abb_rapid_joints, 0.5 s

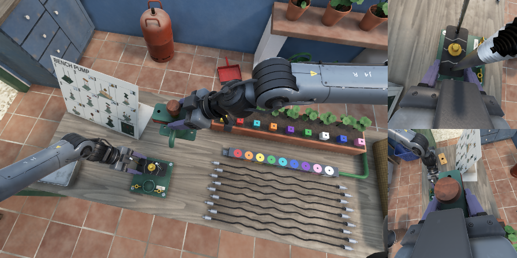R joints 92 47 -100 124 -35 -9 94, 456 -11 384, 29 67 -69, 92 -39 0, 60. L joints 69 41 -117 78 -36 30 16, 406 188 66, -25 -58 -78, -92 40 0, 60. Torso joints 594. Base. Camera 214 -12 881, 35 -8 -93, -21 -98 0
T_ROB_R: MoveAbsJ [92.5,46.9,-100.3,123.9,-35.3,-9.3,94.5], vmax, fine, tool0;
T_ROB_R: g_MoveTo 59.8;
T_ROB_L: MoveAbsJ [68.5,40.9,-117.3,77.8,-35.9,29.9,16.5], vmax, fine, tool0;
T_ROB_L: g_MoveTo 59.6;
Set_torso [593.9];
Set_base [0.0,0.0,0.0];

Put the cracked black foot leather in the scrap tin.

T_ROB_R: MoveAbsJ [92.6,47.4,-100.0,124.1,-35.0,-9.0,94.4], vmax, fine, tool0;
T_ROB_R: g_MoveTo 49.8;
T_ROB_L: MoveAbsJ [70.7,42.9,-116.6,81.4,-37.8,29.1,17.4], vmax, fine, tool0;
T_ROB_L: g_MoveTo 49.5;
Set_base [0.1,0.2,0.0];
